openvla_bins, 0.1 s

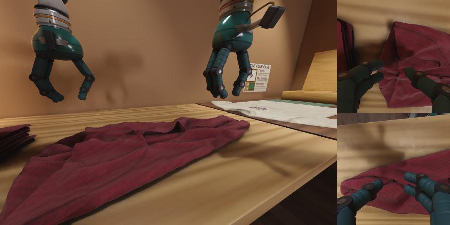R 142 -52 269, 4 97 25, -93 13 -35, 34, tips 0 -26 145, 12 25 147, -12 25 146. L -259 -45 294, 0 97 24, 93 -9 37, 34, tips 0 26 145, 12 -25 146, -12 -24 147. Base. Head 0 14. Camera 164, 0 -97 -24

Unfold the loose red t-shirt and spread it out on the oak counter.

113 132 120 128 128 128 69 128 128 128 128 128 128 128 128 128 127 129 132 128 128 128 68 128 128 128 128 128 128 128 128 128 128 128 128 128 128
